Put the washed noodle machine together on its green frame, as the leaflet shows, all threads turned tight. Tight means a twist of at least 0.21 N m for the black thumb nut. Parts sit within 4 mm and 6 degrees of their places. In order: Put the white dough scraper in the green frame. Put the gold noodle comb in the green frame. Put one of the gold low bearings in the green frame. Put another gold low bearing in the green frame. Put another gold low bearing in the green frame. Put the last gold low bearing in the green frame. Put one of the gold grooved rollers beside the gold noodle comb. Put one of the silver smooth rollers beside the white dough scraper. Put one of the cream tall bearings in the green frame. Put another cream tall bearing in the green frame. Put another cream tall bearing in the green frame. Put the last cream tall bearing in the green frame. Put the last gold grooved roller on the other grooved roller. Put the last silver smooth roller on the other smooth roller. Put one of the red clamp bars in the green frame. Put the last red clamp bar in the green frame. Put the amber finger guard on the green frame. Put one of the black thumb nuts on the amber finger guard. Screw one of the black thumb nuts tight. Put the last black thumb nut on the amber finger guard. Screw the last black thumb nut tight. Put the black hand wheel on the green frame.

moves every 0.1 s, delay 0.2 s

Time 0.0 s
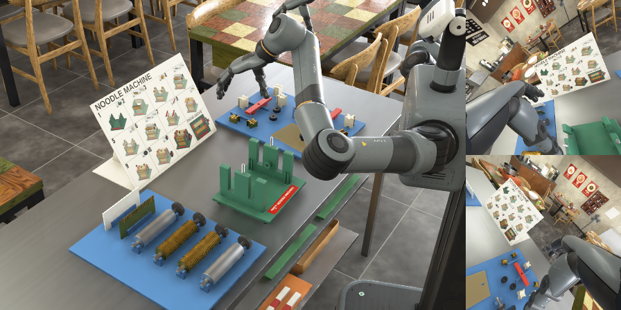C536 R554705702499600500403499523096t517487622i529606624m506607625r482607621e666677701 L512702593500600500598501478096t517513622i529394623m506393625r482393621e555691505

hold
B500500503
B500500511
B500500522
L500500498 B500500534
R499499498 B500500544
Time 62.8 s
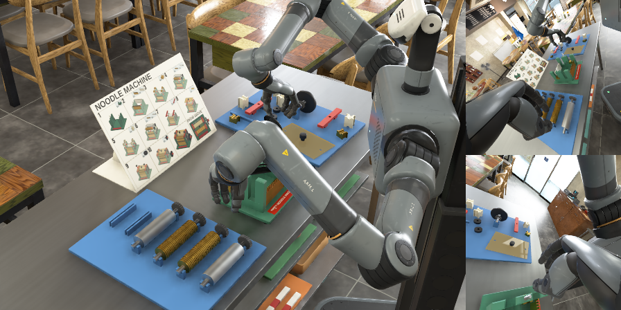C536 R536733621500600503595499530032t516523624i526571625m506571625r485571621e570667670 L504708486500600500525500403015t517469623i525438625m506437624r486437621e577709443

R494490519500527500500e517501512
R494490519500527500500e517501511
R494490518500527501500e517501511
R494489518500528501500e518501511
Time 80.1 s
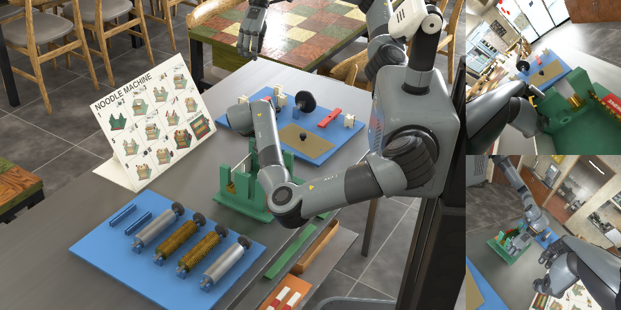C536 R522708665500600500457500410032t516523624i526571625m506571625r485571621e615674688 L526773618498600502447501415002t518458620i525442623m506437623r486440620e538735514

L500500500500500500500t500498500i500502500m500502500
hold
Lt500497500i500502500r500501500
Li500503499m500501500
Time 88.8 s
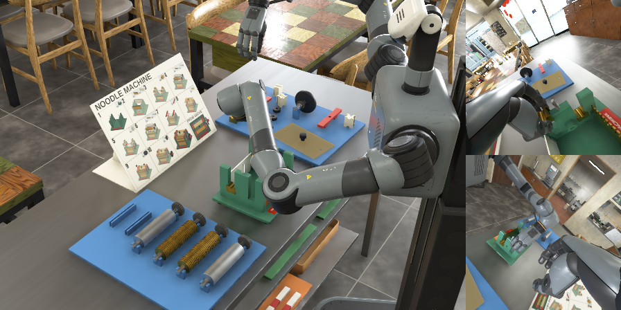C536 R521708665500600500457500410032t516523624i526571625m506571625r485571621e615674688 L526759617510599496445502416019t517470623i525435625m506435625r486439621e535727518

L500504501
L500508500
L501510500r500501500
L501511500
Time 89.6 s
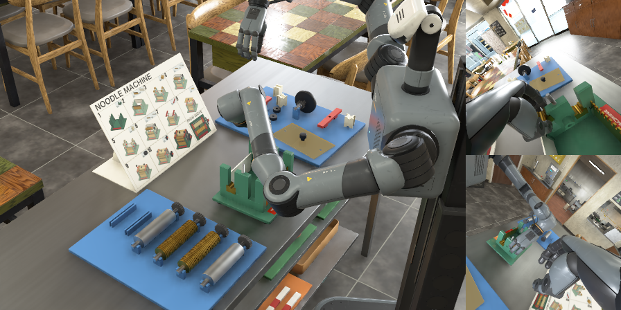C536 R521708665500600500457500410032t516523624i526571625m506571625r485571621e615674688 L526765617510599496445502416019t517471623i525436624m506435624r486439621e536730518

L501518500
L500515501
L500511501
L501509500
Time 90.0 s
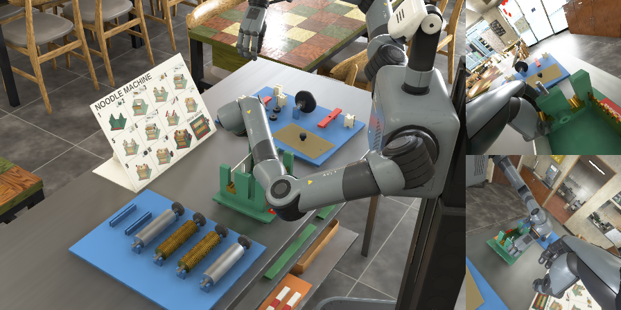C536 R521708665500600500457500410032t516523624i526571625m506571625r485571621e615674688 L526773617510599496445502416019t517471623i525436624m506435624r486439621e537733518

L501506500
hold
hold
Lt500490498i500505499
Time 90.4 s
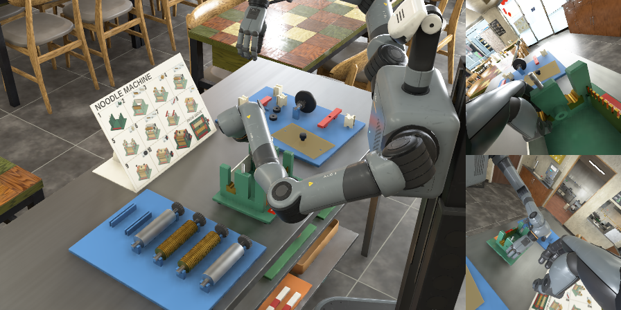C536 R521708665500600500457500410032t516523624i526571625m506571625r485571621e615674688 L526777617510599496445502416019t517471623i525436624m506435624r486439621e538735519

Lt500496499i500502499m500501499r500501500
Lt500501500i500499500m500499500r500499500
hold
Lt500501500i500498500m500498500r500497500
Lt500502500i500497500m500497500r500497500
Lt500503500i500497500m500496500r500496500
hold
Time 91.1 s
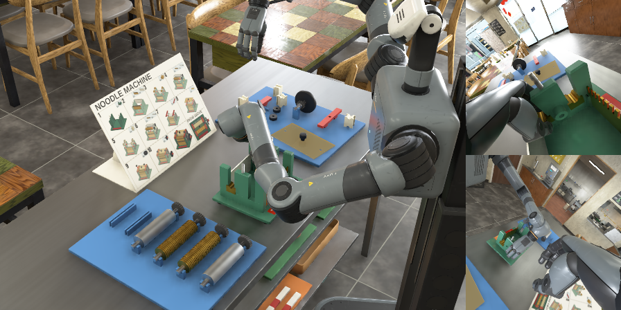C536 R521708665500600500457500410032t516523624i526571625m506571625r485571621e615674688 L526777618510599496445502416023t517473623i525434624m506434624r486437621e538735519

Lr500497500
Lt500501500i500498500m500499500r500495500
R500500500 L500499500t500501500
R498510504501501502500t500499500i500501500r500501500 L500491499
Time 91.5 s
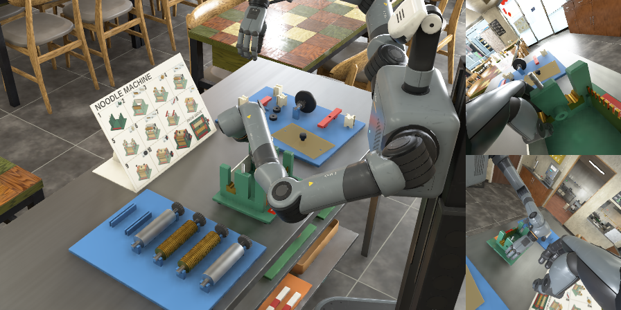C536 R522708665500600500457500410032t516523624i526571625m506571625r485571621e615674688 L526777618510599496445502416028t517476623i525432624m506430624r486433621e538735519

R494524510502502504500 L500481498
R491536516502503505500 L500476499e494488498
R490544520503503506500 L500474500
R489547521504503507500 L500473500
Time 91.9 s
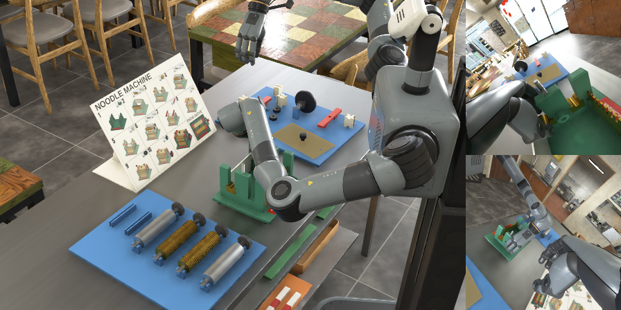C536 R520715668496600502455500411033t516522624i526572625m506571625r485572621e616675689 L526772617510599496446502416030t517476623i526430624m506430624r485430621e538734518

R488548521504504508500 L500473500
R488548521504504508500 L500473500
R488548521504504507500 L500471500
R488548521504504507500 L499464497500499500500
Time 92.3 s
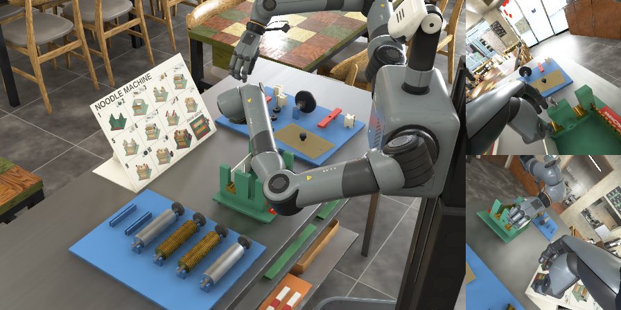C536 R514736678487599507450500413033t516522624i526572625m506571625r485572621e617677689 L526760617510599496446502416030t517476623i526430624m506430624r485430621e535728518

R488548521505503508500 L498456493500498500500
R488549520505503508500 L497460479500493500500
R489547518504504507500 L495470462500488500500
R492539513503503505500 L492480451500484500500
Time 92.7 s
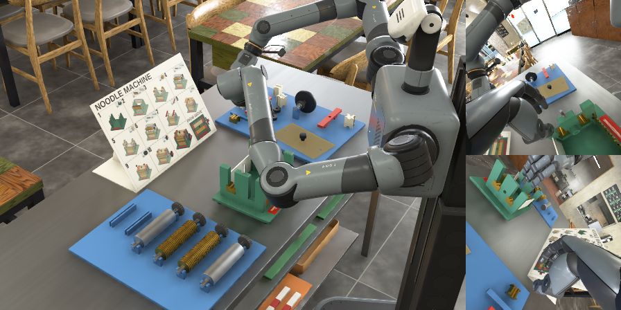C536 R509757688477596515446500416033t516522624i526572625m506571625r485572621e612679690 L525743615509600497448502415030t517476623i526430624m506430624r485430621e533722518

R495528507502502503500e485503499 L491485447500483501500e507500446
R498515503 L492488447499483501500
R499504501501500501500 L493488447499483500500
L493488448500483500500
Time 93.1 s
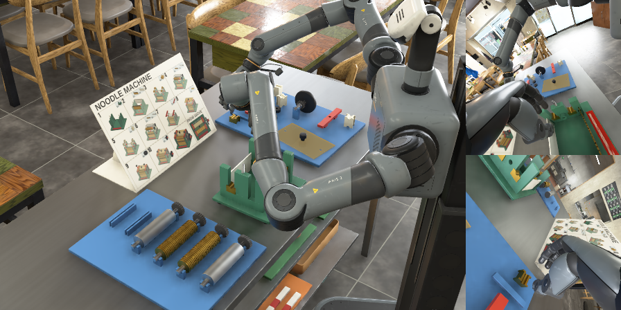C536 R505773693473594519442500418033t516522624i526572625m506571625r485572621e605681690 L522734594508600500470502405030t517476623i526430624m506430624r485430621e534722497

L492488448499483501500
L491488447499483501500
L491488447499482500500
L492488448499482500500
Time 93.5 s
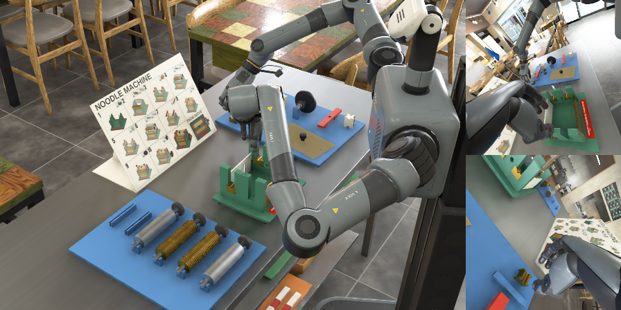C536 R505773693472594520442500418033t516522624i526572625m506571625r485572621e604681690 L518729571506600501496502400030t517476623i526430624m506430624r485430621e542721475

L492488448499483501500
L492488447499483501500
L491488447499483500500
L491488448498483500500
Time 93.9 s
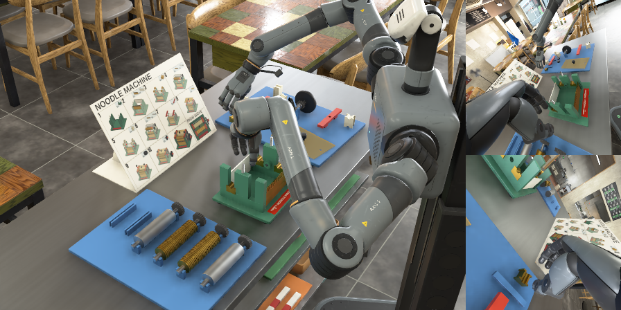C536 R505773693472594520442500418033t516522624i526572625m506571625r485572621e604681690 L514723548504600503523502403030t517476623i526430624m506430624r485430621e556718458

L491488448498483501500
L491488448499482501500
L491487447499482500500
L491487447498483500500
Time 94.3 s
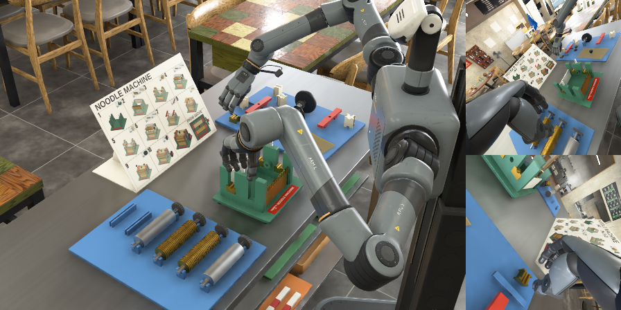C536 R505773693472594520442500418033t516522624i526572625m506571625r485572621e604681690 L511717525502600503547501412030t517476623i526430624m506430624r485430621e572713446

L490488447498483500500
L490488448498483500500
L491488450498483500500
L493491458498486500500
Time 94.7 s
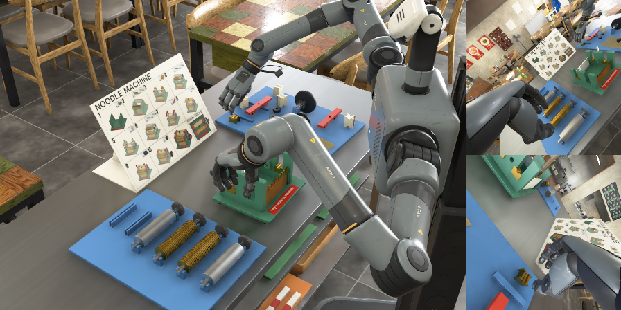C536 R505773693472594520442500418033t516522624i526572625m506571625r485572621e604681690 L507712502501600502569501427030t517476623i526430624m506430624r485430621e584711441

L495494469499490500500
L496496482499494500500
hold
hold
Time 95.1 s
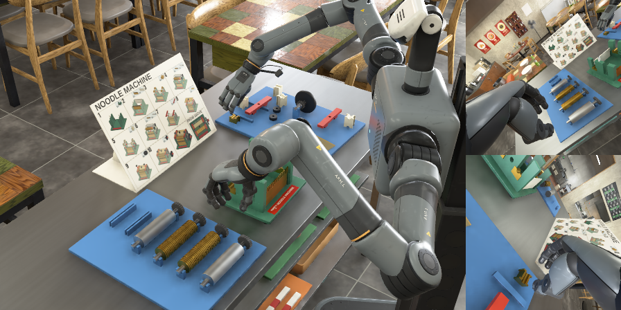C536 R505773693472594520442500418033t516522624i526572625m506571625r485572621e604681690 L504708486500600501581500441030t517476623i526430624m506430624r485430621e588712440

hold
R501492502
R502487504
R501496504
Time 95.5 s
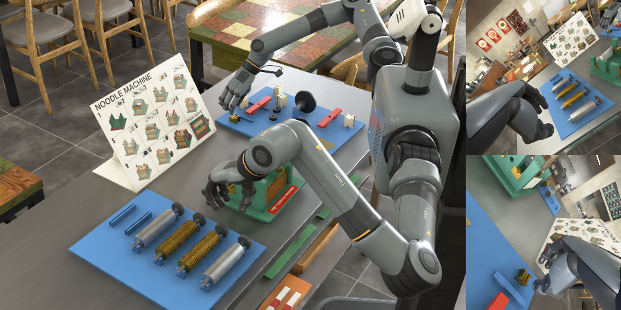C536 R505773693472594520442500418033t516522624i526572625m506571625r485572621e604681690 L504708485501600500581500442030t517476623i526430624m506430624r485430621e588712440

R501509503
R500510502
hold
hold
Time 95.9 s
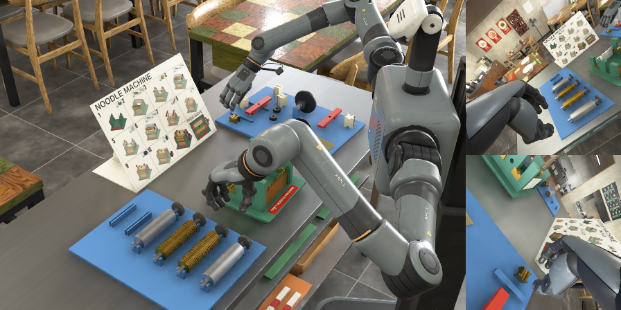C536 R506772695472594520442500418033t516522624i526572625m506571625r485572621e605681690 L504708485500600500581500442030t517476623i526430624m506430624r485430621e588712440

R501499499 L501500499
R501501499
R501510500
R500520499
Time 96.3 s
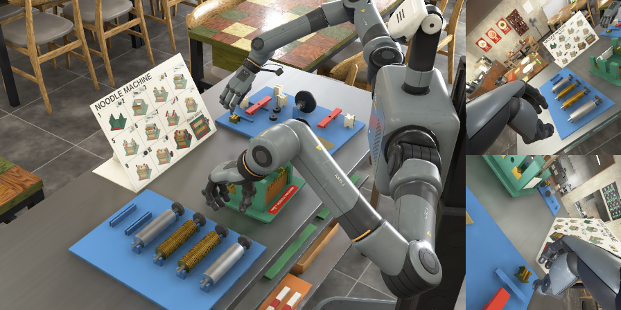C536 R506773695472594520442500418033t516522624i526572625m506571625r485572621e604681690 L504708485500600500581500442030t517476623i526430624m506430624r485430621e588712440

R500524499
R500523500
R501519500
R501514499
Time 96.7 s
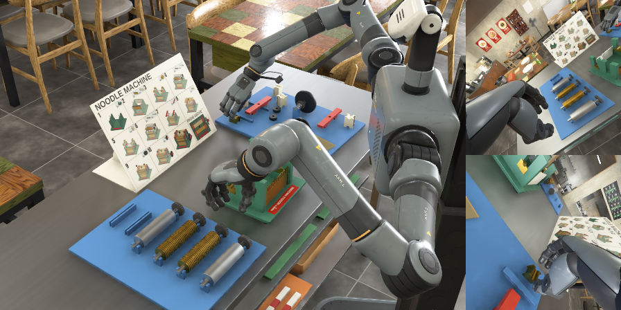C536 R506781695472594520442500418033t516522624i526572625m506571625r485572621e601683690 L504708485501600500581500442030t517476623i526430624m506430624r485430621e588712440

R500507500
R501504501t501498500
hold
R501502501t501499500i500496500m500496500r500497500
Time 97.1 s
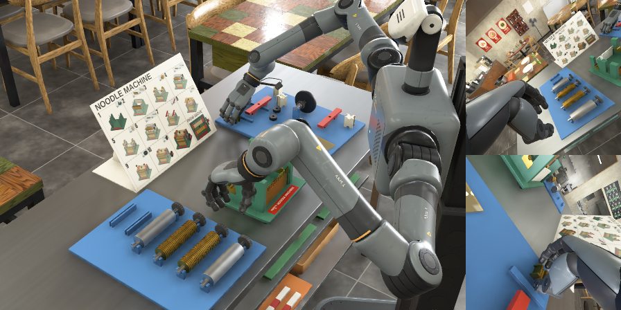C536 R506786694472594520442500418031t516524624i526572625m506571625r485572621e598686690 L504708485500600500581500442030t517476623i526430624m506430624r485430621e588712440

Ri499494499m500494499r501494500
Ri499493499
Ri499493500m500495500r501494500
Rm500496500r501494500
Ri500496500m500496500
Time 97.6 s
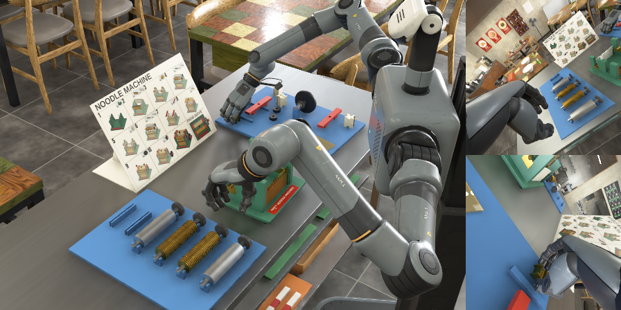C536 R506786694472594520442500418025t516524623i525567624m506566624r486567621e598686690 L504708485501600500581500442030t517476623i526430624m506430624r485430621e588712440

Rt501504500i500499499m500501500r500496500
Rt501509498i500496498m500500499
R501499501t502512497i500496498m500499499
R501490500i500494498
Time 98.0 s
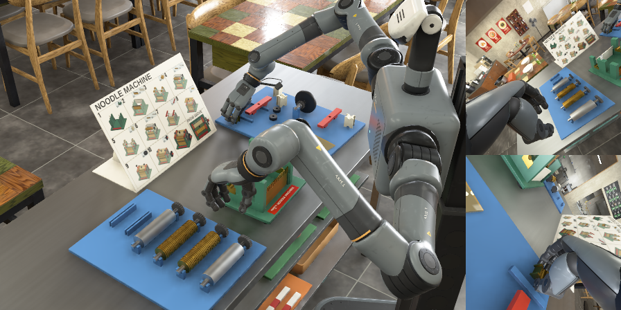C536 R506786694472594520442500418021t516525623i525563625m506563625r486561621e598686690 L504708485501600500581500442030t517476623i526430624m506430624r485430621e588712440

R500477500t501506499i500494499m500496499r500498500
R498463496
R494455490t500506499
R485463478t500509498
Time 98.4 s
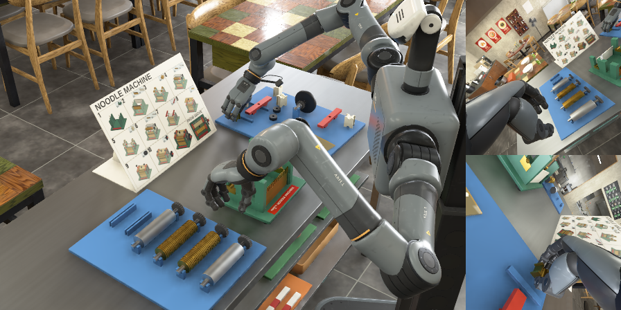C536 R506782695472594520442500418019t517528623i525564624m506564624r486559621e601684690 L504708485501600500581499442030t517476623i526430624m506430624r485430621e588712440

R477475465t501511498i500494498
R472484458500499500500t501512497e482494496
R471487457t501512497i499493498m500495499r500499500e477493494
R472487457e476494493
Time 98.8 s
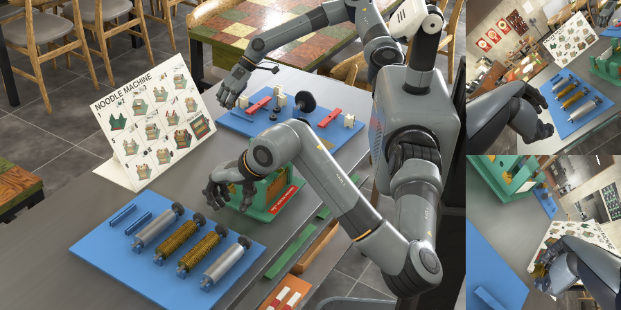C536 R500766685472594520442500418019t516527623i525562625m506563624r486558621e603680690 L504708485500600500581500442030t517476623i526430624m506430624r485430621e588712440

R473488457i499492498e474494491
R473488457e471491488
R473487456e470491486
R475487455
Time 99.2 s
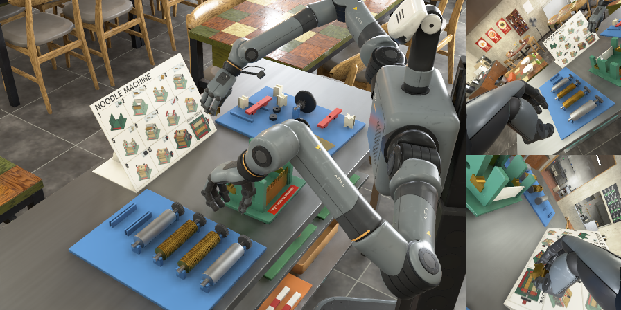C536 R487761666472594519443500418019t516528623i525562625m506563625r487557621e592678686 L504708485501600500581500442030t517476623i526430624m506430624r485430621e588712440

R479487454501499501500
R486485452
R493485451e482484482
R501485450e487482483
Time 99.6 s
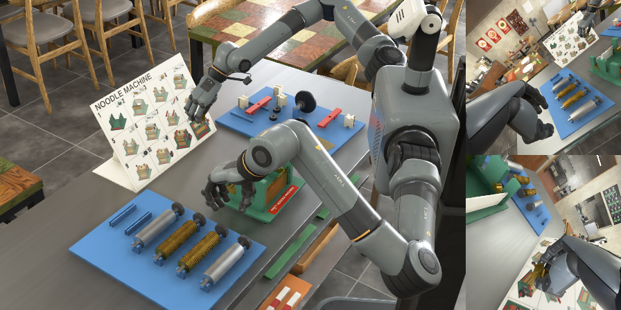C536 R476755646472594520444500417019t516528623i525562625m506563625r487557621e580674680 L504708485501600500581499442030t517476623i526430624m506430624r485430621e588712440

R508485451e492483485
R516485453e497485489
R523485455
R529486458
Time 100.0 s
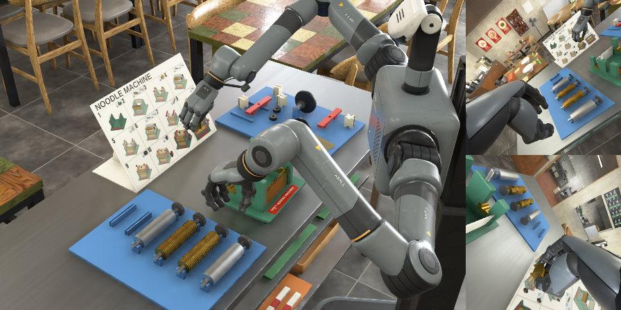C536 R475749624471594520444500417019t516528623i525562625m506563625r487557621e574666672 L504708485501600500581499442030t517476623i526430624m506430624r485430621e588712440

R532487461
R535488463500499500500
R536488464
R537488464e503492497
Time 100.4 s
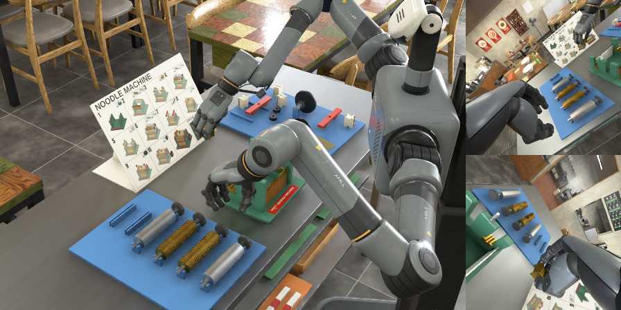C536 R487742605471594520444500417019t516528623i525562625m506563625r487557621e575663671 L504708485501600500581499442030t517476623i526430624m506430624r485430621e588712440

R537488464e501490494
R537489464t502512497m500494497e498491492
R537493465e494492490
R532508469e486499488
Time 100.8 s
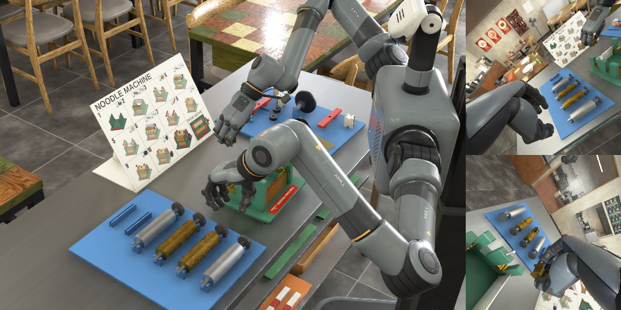C536 R503737589471594520445500417019t516528623i525562625m506563625r487557621e576660670 L504708485501600500581499442030t517476623i526430624m506430624r485430621e588712440

R525523475e478509489
R514532485499499500500e478517493
R505534495
R501530500
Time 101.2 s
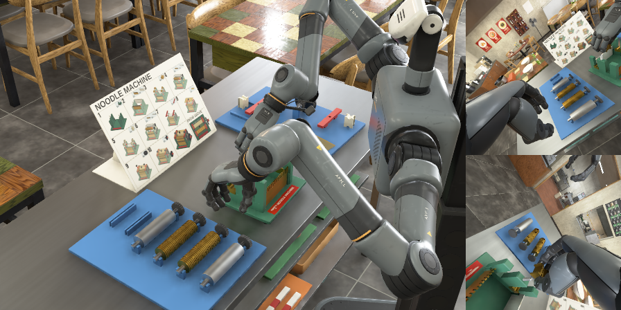C536 R517740575471594520445501417018t516527623i525562625m506562624r487557621e570660665 L504708485500600500581500442030t517476623i526430624m506430624r485430621e588712440

R501523501
R501512500
hold
R500500500
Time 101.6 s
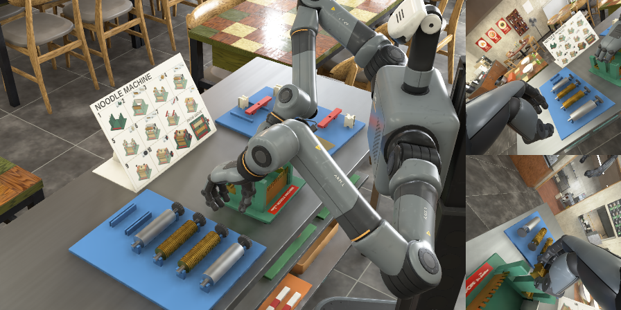C536 R518753574471594519445500416018t516527623i525562625m506562624r487557621e563668664 L504708485501600500581499442030t517476623i526430624m506430624r485430621e588712440

hold
R500499501
R499498502498500500500
R498498503497501500500
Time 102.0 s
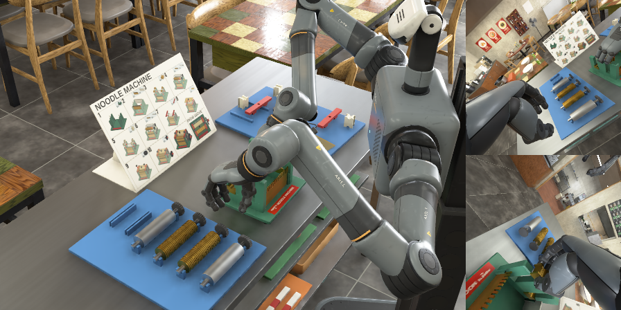C536 R518754573471594519446500416018t516527623i525562625m506562624r487557621e563669664 L504708485501600500581500442030t517476623i526430624m506430624r485430621e588712440

R499503502498501500500
R500508500
R500512500
R500514500
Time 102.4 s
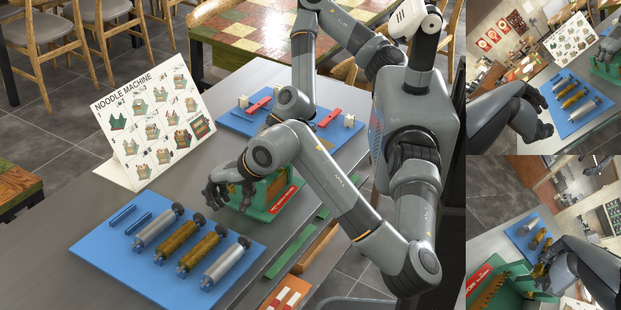C536 R518755574471594517445498417018t516527623i525562625m506562624r487557621e564671666 L504708485501600500581500442030t517476623i526430624m506430624r485430621e588712440

R500518500499500500500
R500520500e493515500
R500521500i499493498r500498499e492514497
R501523500
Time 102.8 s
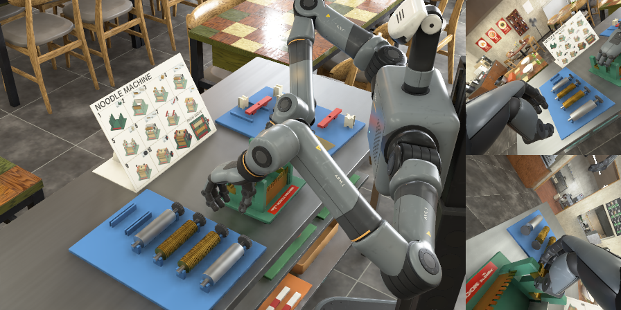C536 R518761574471594516445497417018t516527623i525562625m506562624r487557621e561676666 L504708485501600500581500442030t517476623i526430624m506430624r485430621e588712440

R500522501
R501519501
R501515501
R501510500
